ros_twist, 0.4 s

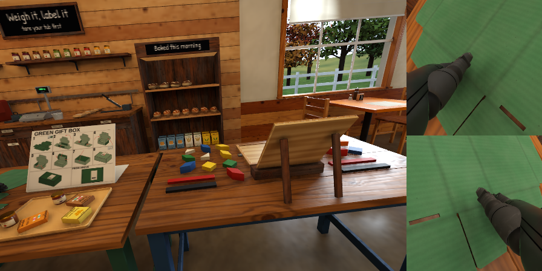R 548 -178 796, -26 -12 -96, 87 39 -29, 26, tips 46 87 62, 22 120 81, 3 131 83, -15 121 81, -33 103 71. L 586 139 798, -28 11 -95, -90 32 30, 24, tips 46 -87 63, 22 -118 84, 6 -130 84, -15 -122 81, -34 -105 70. Base. Camera -138 -1131 1225, 95 -4 -31, -7 -99 -8

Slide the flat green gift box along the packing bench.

right_twist: {linear: {x: -0.113, y: -0.017, z: 0.008}, angular: {x: -0.04, y: 0.09, z: 0.34}}
right_gripper: {position: 0.025}
right_thumb: {thumb_x: 0.000, thumb_y: 0.000, thumb_z: 0.000}
right_index: {index_x: 0.000, index_y: 0.000, index_z: 0.000}
right_middle: {middle_x: 0.001, middle_y: -0.001, middle_z: 0.003}
right_ring: {ring_x: 0.000, ring_y: 0.000, ring_z: 0.000}
right_little: {little_x: 0.000, little_y: 0.000, little_z: 0.000}
left_twist: {linear: {x: -0.142, y: 0.045, z: 0.021}, angular: {x: 0.10, y: 0.22, z: -0.42}}
left_gripper: {position: 0.022}
left_thumb: {thumb_x: 0.000, thumb_y: 0.000, thumb_z: 0.000}
left_index: {index_x: 0.000, index_y: 0.000, index_z: 0.000}
left_middle: {middle_x: -0.003, middle_y: 0.006, middle_z: 0.004}
left_ring: {ring_x: 0.000, ring_y: 0.000, ring_z: 0.000}
left_little: {little_x: 0.000, little_y: 0.000, little_z: 0.000}
cmd_vel: {linear: {x: 0.000, y: 0.000}, angular: {z: 0.000}}
